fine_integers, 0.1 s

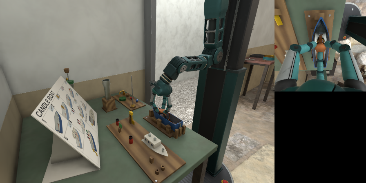R 341 -44 88, 0 -1 -100, -85 52 0, 29, tips 0 -21 153, 20 12 153, -20 12 152. Base. Camera 811 435 460, -52 -77 -38, -82 57 -3
34117,-4372,8763,15338,-27352,44,2869,0,-2144,15279,1999,1154,15293,-2028,1171,15203,0,0,0

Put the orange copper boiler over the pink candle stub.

34099,-4322,8294,15310,-27321,163,1367,0,-1505,15051,1191,649,14976,-1266,764,14894,-16,0,0
